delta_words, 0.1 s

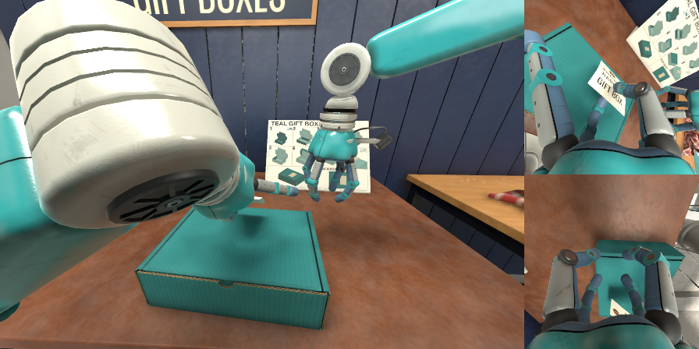R 131 167 324, -1 100 2, -76 1 -65, 45, tips 0 -29 123, 29 0 123, 0 30 123, -29 0 123. L -44 134 256, 4 58 82, 2 -82 58, 13, tips 0 12 123, 95 0 110, 0 -14 123, -94 0 111. Base. Head 0 22. Camera 331, 0 37 93, 100 0 0

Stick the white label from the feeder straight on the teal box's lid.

R right 3 near 1 cw 2 open 1t500500500i500500500m500500500r500500499 L right 10 down 2 near 1 ccw 1 close 1t500500500i502500498m500500500r497500497 B500500500
